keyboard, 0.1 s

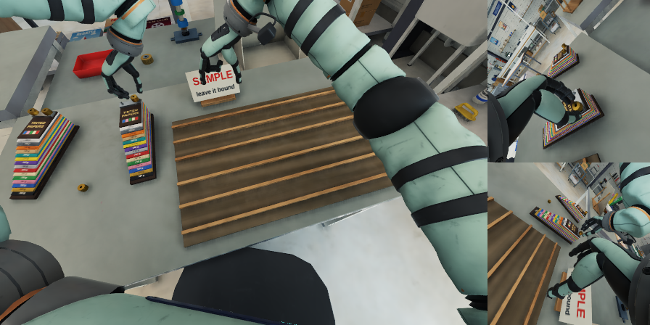R -64 271 379, 0 100 0, -100 0 -1, 50, tips 13 -3 104, 12 82 105, 5 36 62. L -316 315 403, 0 100 0, 90 0 43, 23, tips 12 -22 104, 19 -57 105, 5 -58 105. Base. Head 9 49. Camera 423, -3 87 48, 100 3 0

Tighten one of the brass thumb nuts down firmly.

R> x1 L> q12
